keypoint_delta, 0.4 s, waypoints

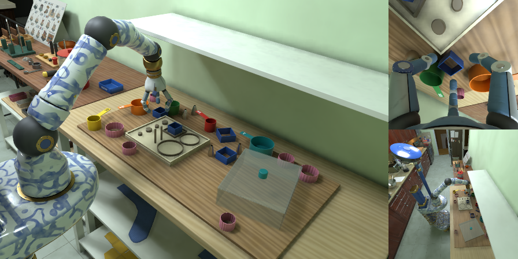R -114 654 1237, 9 99 10, -90 4 43, 71, tips 0 -44 146, 38 21 146, -38 22 146. Base. Camera 1585, 3 52 85, 100 -6 0

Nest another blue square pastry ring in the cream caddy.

R511500502505496555481493509t500500500i500500500m500500500 B500500500
